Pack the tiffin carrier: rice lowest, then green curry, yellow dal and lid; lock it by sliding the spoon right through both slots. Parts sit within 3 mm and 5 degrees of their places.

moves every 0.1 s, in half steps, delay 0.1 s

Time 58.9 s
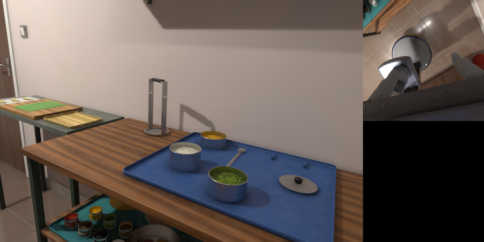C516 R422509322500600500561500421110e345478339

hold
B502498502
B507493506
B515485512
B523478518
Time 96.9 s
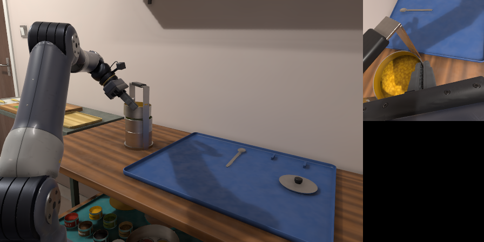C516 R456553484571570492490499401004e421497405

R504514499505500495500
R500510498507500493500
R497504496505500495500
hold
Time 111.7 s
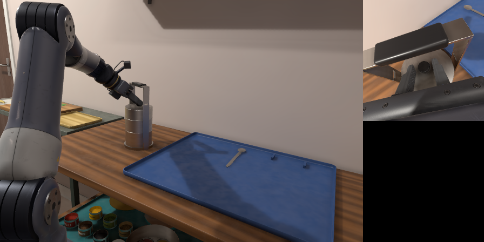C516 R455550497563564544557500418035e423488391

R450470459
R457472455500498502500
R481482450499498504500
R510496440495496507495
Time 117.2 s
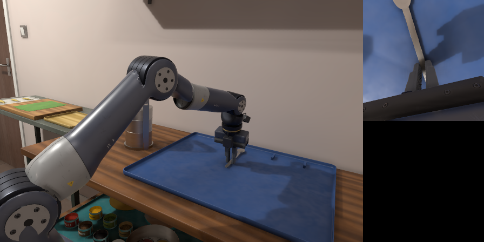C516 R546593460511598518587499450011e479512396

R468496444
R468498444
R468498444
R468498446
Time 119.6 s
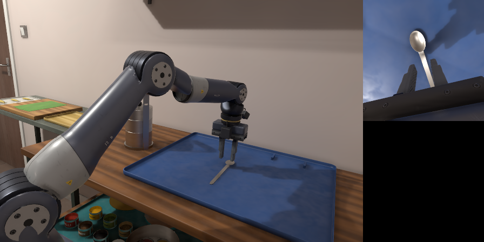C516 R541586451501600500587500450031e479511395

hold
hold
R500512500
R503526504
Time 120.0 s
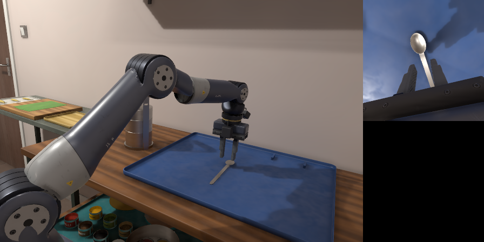C516 R542586451500600500587500450031e479512396

R503532504
R500528500
R498522498
R500516500
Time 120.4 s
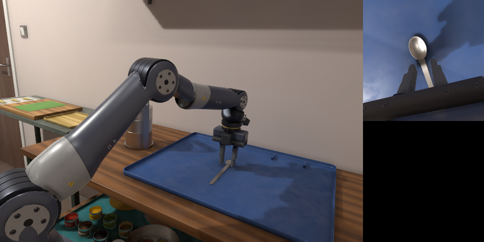C516 R542593452500600500587500450031e481515397

R500510500
hold
hold
R498498498500500500469
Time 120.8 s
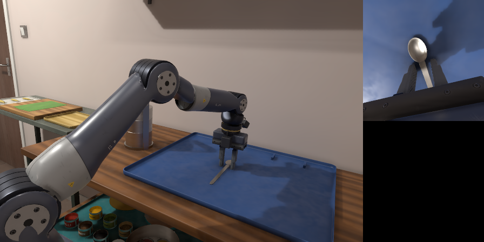C516 R542595452500600500587500450031e481515398

hold
hold
hold
hold
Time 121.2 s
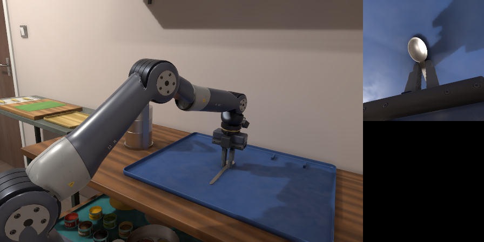C516 R542595452500600500587500450011e481515398

hold
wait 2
R500476498
R498450498500504500500
R485428496500518500500
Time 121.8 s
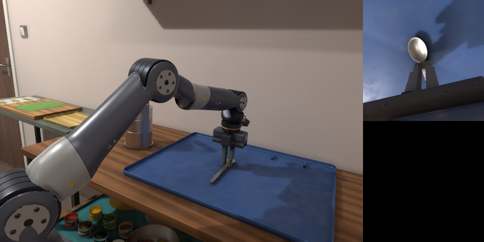C516 R542590452500600500586500449011e480514397

R469420496500536500500
R451422495500552500500
R443432494498564500500
R438442492498570500500
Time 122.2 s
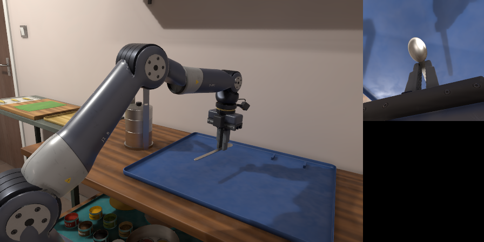C516 R532573451500600500561500421011e472504393

R439450494500572500500
R438456492500572502500
R438460492500572502500
R436460493500572500500
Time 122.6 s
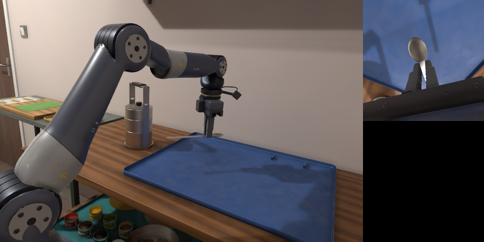C516 R519564450500600500510500401011e462495388

R437462495500570500500
R437464495500572502500
R435462497500572502500
R435462499500570500500
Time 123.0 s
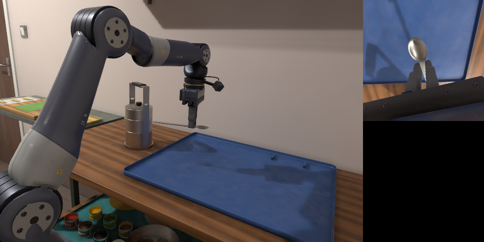C516 R507557449500600500464500407011e455491385

R436464503500568500500
R441470508500558502500
R447476513502548500500
R458486520500530500500
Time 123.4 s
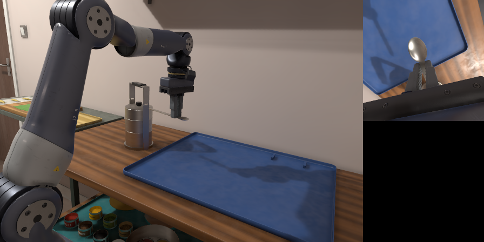C516 R493550451500600500425500434011e447486381

R469492525500512502500
R484498516
hold
hold
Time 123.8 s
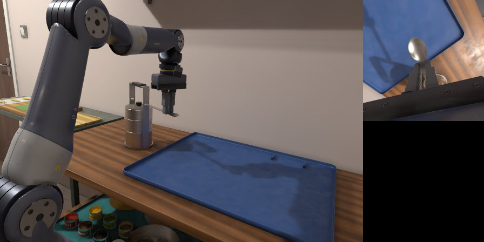C516 R487549455499600501419500441011e445486382

hold
hold
hold
R501498496
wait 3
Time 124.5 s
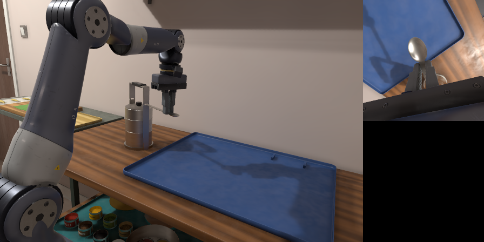C516 R488548455499600501419500441011e445486382

R500500500
R497500505
R495500507
R495500507
R495498507
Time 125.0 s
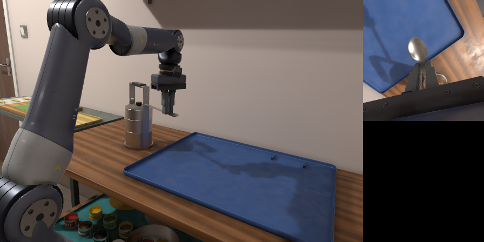C516 R487549456499600501419500441011e445487382

R495498507
R496498503
R498498500
hold
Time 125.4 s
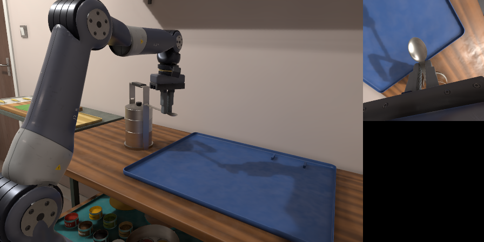C516 R486549457499600501419500441011e445487383

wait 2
R490498512
R479498525
R472500534
R473500536
